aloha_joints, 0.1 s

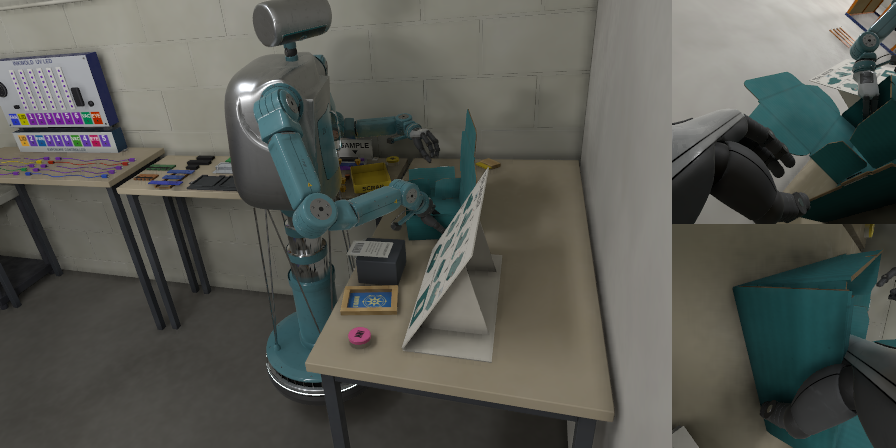R joints 28 41 -50 104 41 -41 -66, 488 -161 23, 70 -11 -71, -6 98 -21, 4, tips 21 37 123, 21 56 124, 5 55 124. L joints 2 32 5 91 113 -62 -85, 442 248 100, 38 -60 -71, -38 59 -71, 30, tips 15 -24 124, 21 -69 125, 4 -69 125. Torso joints 345. Base. Camera 462 -1526 811, -19 86 -47, 98 16 -12
[0.029, 0.553, 0.093, 1.596, 1.969, -1.075, -1.491, 0.31, 0.015, -0.024, 0.124, 0.021, -0.069, 0.125, 0.004, -0.069, 0.125, 0.487, 0.722, -0.874, 1.811, 0.712, -0.711, -1.148, 0.04, 0.021, 0.037, 0.123, 0.021, 0.056, 0.124, 0.005, 0.055, 0.124, 0.345, 0.000, 0.000, 0.000]

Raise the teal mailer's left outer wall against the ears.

[0.053, 0.540, 0.079, 1.554, 1.969, -1.091, -1.516, 0.40, 0.015, -0.018, 0.124, 0.021, -0.075, 0.125, 0.004, -0.075, 0.125, 0.434, 0.705, -0.869, 1.778, 0.612, -0.629, -1.150, 0.00, 0.018, 0.057, 0.115, 0.020, 0.045, 0.120, 0.004, 0.052, 0.122, 0.344, 0.000, 0.000, 0.000]
